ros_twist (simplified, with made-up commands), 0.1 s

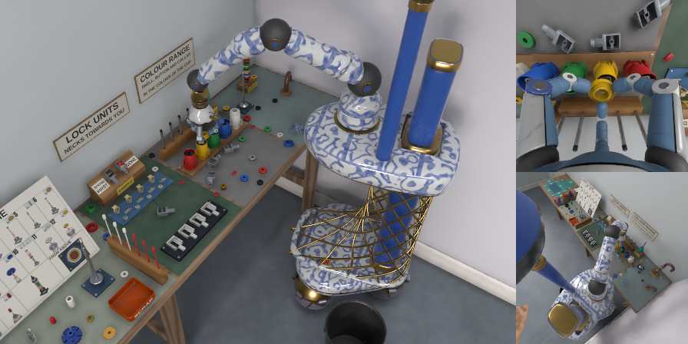R 586 155 106, 0 0 -100, 72 69 0, 34, tips 0 -26 132, 22 12 132, -22 12 132. Base. Camera -87 1408 1376, 24 -65 -72, -94 -34 0

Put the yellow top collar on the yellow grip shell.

twist: {linear: {x: 0.011, y: 0.022, z: -0.025}, angular: {x: 0.00, y: 0.00, z: 0.00}}
gripper: {position: 0.020}
thumb: {thumb_x: 0.000, thumb_y: 0.000, thumb_z: 0.000}
index: {index_x: 0.000, index_y: 0.000, index_z: 0.000}
middle: {middle_x: 0.000, middle_y: 0.000, middle_z: 0.000}
cmd_vel: {linear: {x: 0.000, y: 0.000}, angular: {z: 0.00}}
